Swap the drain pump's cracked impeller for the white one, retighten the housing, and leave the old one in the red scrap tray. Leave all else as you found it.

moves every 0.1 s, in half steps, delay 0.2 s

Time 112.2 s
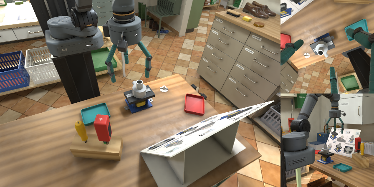C544 R488594370504600499424503435128e452510419

hold
R500494500
R500482500e500482500
R500464500e500464500
R500452500e500456500
R500450500e500458500
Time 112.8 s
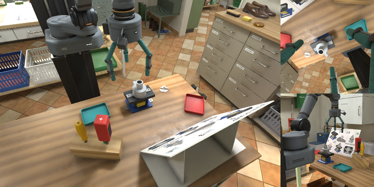C544 R488589370504600499424503435128e452506419

R500456500e500458500
R500458500e500458500
R500464500e500460500
R500478500e501466498
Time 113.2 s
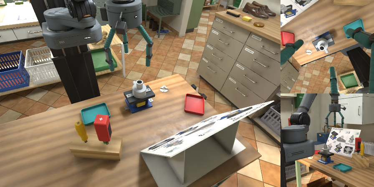C544 R488579371504600499424503435128e452497419

hold
hold
hold
hold
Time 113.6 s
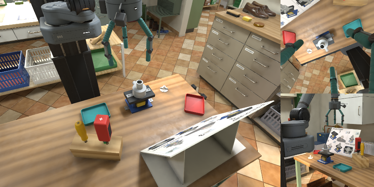C544 R488576370504600499424503435128e452493419

hold
B500503500
B500514500
B500528500
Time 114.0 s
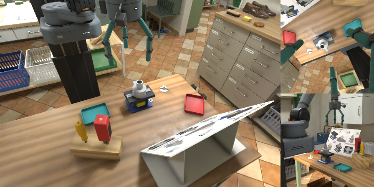C544 R488576371504600499424503435128e453493419

B501542501
B501552501
R504502501 B500558501
B500559501
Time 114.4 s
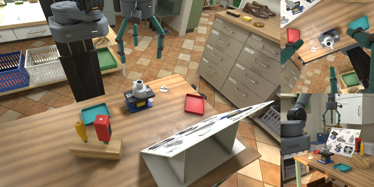C544 R504576378505600499424503435128e468492426

B501555501
B501548501
B500538501
B501525500
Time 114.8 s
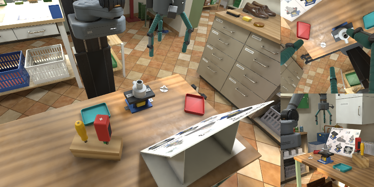C544 R527576388504600499424502435128e490493437

B501511500
hold
hold
hold
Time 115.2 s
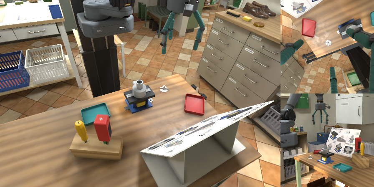C544 R533576391504600499424502435128e497493439

hold
hold
hold
hold
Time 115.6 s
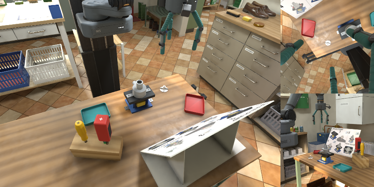C544 R533576391504600499424503434128e496493439

R488500485495494489500
R475500469490484479500
R455500448478474471500
R444500433465466467500
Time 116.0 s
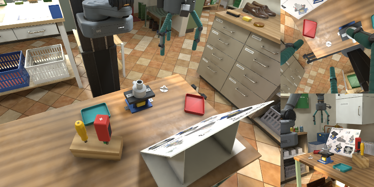C544 R530576388512599496429506430128e492491440

R442498432450462474500
R444498433442464483500
R455500448448474494500
R465502462462484503500
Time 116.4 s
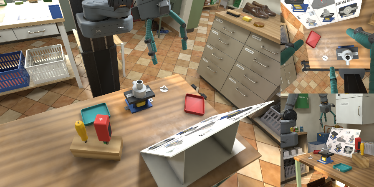C544 R518576374535589470451490413128e479485447

R474502471468488508500
R477502473471488507500
R471502471471486512460e486496496
R452506453469476528500e488500482
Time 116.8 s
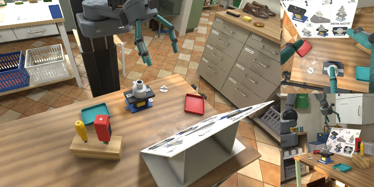C544 R512577366537580452462466414128e476484449

R437512439471466543500e492506466
R444514441481464543500e485506454
R453512452493466539500e485506451
R455510456500468536500e491510453
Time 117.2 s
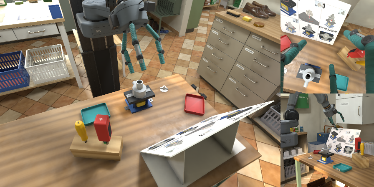C544 R501579355528578444494443418106e473485442

R457512457508468534500e496516445
R456516458515468534500
R450520457522466536500
R444526451532458536500
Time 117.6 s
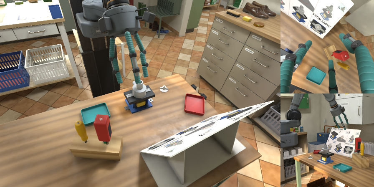C544 R491581346518588455530452418088e472488429

R437530446537452534500
R439534444537454527500
R445536449534458518500
R452536456527464511500
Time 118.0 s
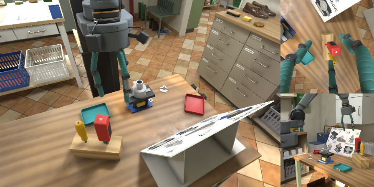C544 R477588334504599485565486425088e467501402

R459536461516468506500
R470530470509476501500
R481524478503484499500
R490514486498492499500
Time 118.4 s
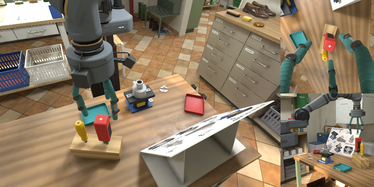C544 R468595326499600501581501441088e460520384

hold
hold
hold
R501504498500500500497
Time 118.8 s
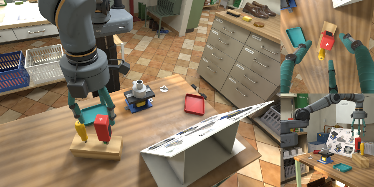C544 R467597324500600500583500444088e459522382

R502514494500502500500
R501528491500504500500
R500540493
R502550497
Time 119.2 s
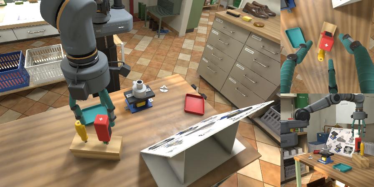C544 R467600323500600500582500443085e459524381

R501564498
R502580501
R500582500
R498578499
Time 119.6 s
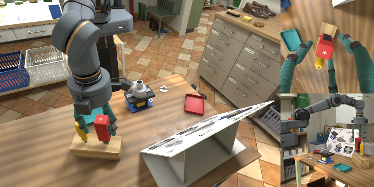C544 R467614323500600501582500443085e460529380

R498566499
R500554500
R500538500
R501526498
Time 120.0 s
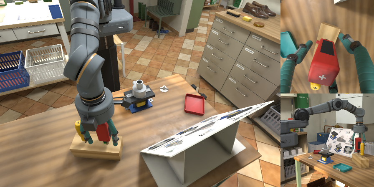C544 R467629323500600501582501443085e460536378

R501512498
hold
hold
R500500500500500500460
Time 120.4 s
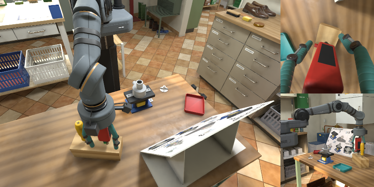C544 R467633323500600500582500443085e461538377

R500500500500500500460
R500500500500500500460
R500500500500500500460
hold
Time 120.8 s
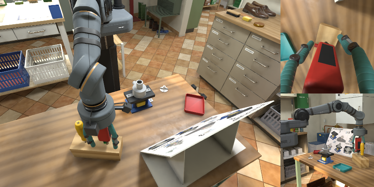C544 R467633323500600500582500443070e461538377

hold
hold
hold
hold
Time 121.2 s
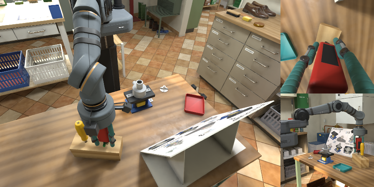C544 R467633323500600500582500443049e461538377

hold
hold
R500484500
R500466500
R500444500
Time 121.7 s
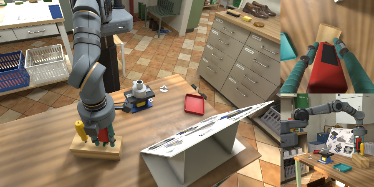C544 R467632323500600500582500443048e461537378

R499432502
R499424504
R504424512
R512434537
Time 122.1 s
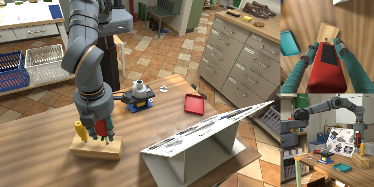C544 R467618323500600500582500443048e460529380

R520444564
R524454586
R526464597
R529474601
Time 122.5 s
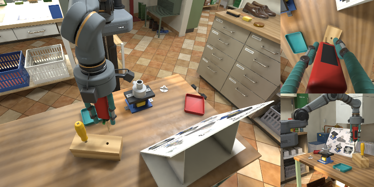C544 R471606335500600499582499443048e463512391

R529480601
R529486601
R530492602
R528496598
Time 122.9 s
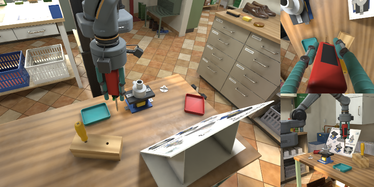C544 R477602357500600499582499443048e469498408

R525502592e514470555
R521506577e510480543
R518510560
R512510544
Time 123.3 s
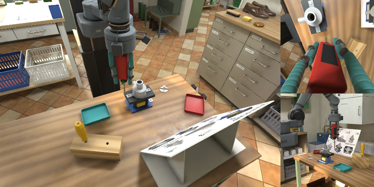C544 R483602377500600499582499443048e472491421

R507508529
R504504515
hold
hold
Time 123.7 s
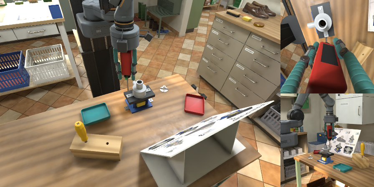C544 R485604384500600500582500443048e474490424

R500512500
R501524498
R500526500
R500520500
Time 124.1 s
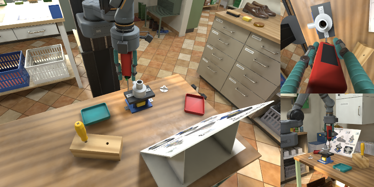C544 R485607383500600500582500443048e475491422

R500514500
R500512500
R499512502
R499512502
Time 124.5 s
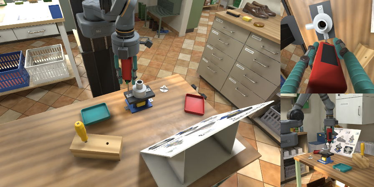C544 R485611383500600500582500443048e475492420

R500514500
R500514500
hold
hold
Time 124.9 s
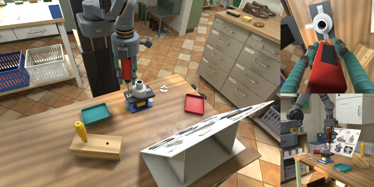C544 R485611383500600500582500443048e475493420

hold
hold
hold
hold
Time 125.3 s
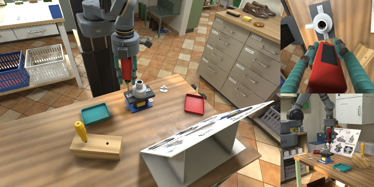C544 R485611383500600500582500443048e475492420

R500514500
R500514500
hold
hold
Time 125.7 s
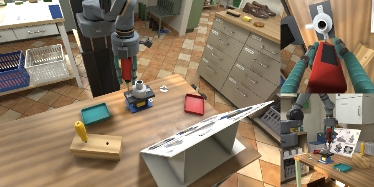C544 R485611383500600500582500443048e475492420

hold
hold
hold
R500514500
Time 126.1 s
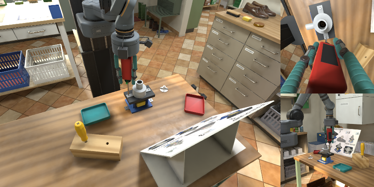C544 R485611383500600500582500443048e475492420

hold
R500514500
hold
hold
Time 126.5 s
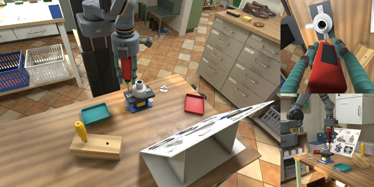C544 R485610383500600500582500443048e475492420

hold
hold
hold
R500514500
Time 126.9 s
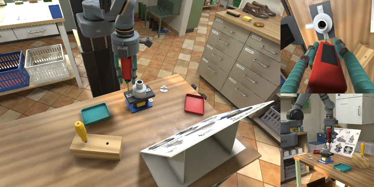C544 R485610383500600500582500443048e475492420

hold
hold
hold
hold
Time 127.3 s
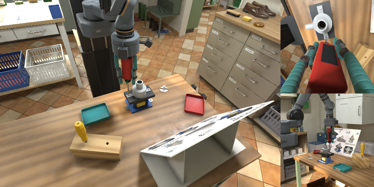C544 R485611383501600500582499443048e475492420

hold
hold
hold
R499512502
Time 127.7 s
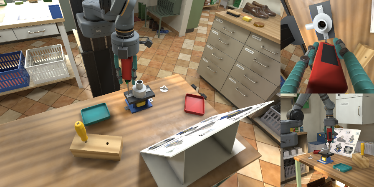C544 R485611383501600500582499443048e475492420

hold
hold
hold
hold
